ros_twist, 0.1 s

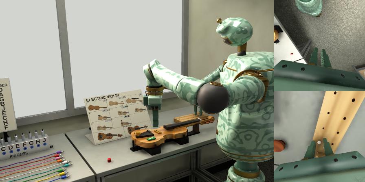R 222 -628 50, 0 0 -100, 94 -35 0, 27. L 420 299 314, -1 0 -100, -7 100 0, 13. Base. Camera 292 1284 684, 19 -95 -23, -98 -19 -3

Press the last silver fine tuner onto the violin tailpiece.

right_twist: {linear: {x: -0.001, y: -0.001, z: -0.006}, angular: {x: 0.00, y: 0.00, z: 0.00}}
right_gripper: {position: 0.027}
left_twist: {linear: {x: 0.000, y: 0.000, z: 0.000}, angular: {x: 0.00, y: 0.00, z: 0.00}}
left_gripper: {position: 0.013}
cmd_vel: {linear: {x: 0.000, y: 0.000}, angular: {z: 0.00}}
